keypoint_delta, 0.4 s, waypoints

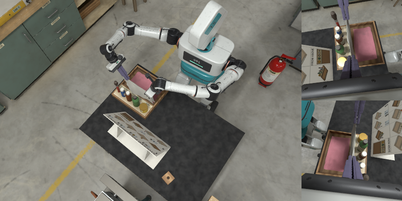R -234 1484 832, 40 86 -31, -61 0 -79, 2. L -92 1485 722, -33 91 26, 61 -1 79, 3. Base. Camera 1698, -4 91 41, 100 5 0

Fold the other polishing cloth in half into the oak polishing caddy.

R486523516499500503493500497 L484522515503500505497500498 B500500500
